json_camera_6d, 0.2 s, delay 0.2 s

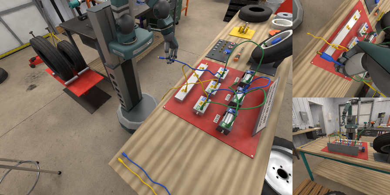R 122 -195 704, -12 98 16, 77 -1 63, 0, tips 15 44 124, 24 50 125, 6 49 125. Base. Camera 1570, -8 -62 -78
{"arm": {"position": [0.122, -0.195, 0.704], "rotation": [-0.623, -0.205, 0.755, 0.773, -0.011, 0.634], "gripper": 0.000, "thumb": [0.015, 0.044, 0.124], "index": [0.024, 0.050, 0.125], "middle": [0.006, 0.049, 0.125]}, "base": [0.000, 0.000, 0.000]}

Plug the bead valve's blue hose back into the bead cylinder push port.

{"arm": {"position": [0.157, -0.254, 0.730], "rotation": [-0.674, -0.140, 0.726, 0.739, -0.097, 0.667], "gripper": 0.000, "thumb": [0.017, 0.057, 0.119], "index": [0.022, 0.043, 0.123], "middle": [0.005, 0.043, 0.122]}, "base": [0.000, 0.000, -0.001]}
